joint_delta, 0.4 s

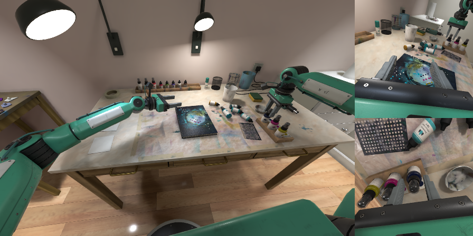R joints 109 78 -107 84 -86 92 110, 545 -621 90, 0 1 -100, 97 -25 0, 40. L joints 75 24 -80 87 121 -18 136, 684 -118 141, 27 -95 -17, -96 -28 2, 72. Torso joints 478. Base. Camera 138 -19 497, 74 -15 -66, -20 -98 0

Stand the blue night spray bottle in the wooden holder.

R537491536486500569498500 B500500500
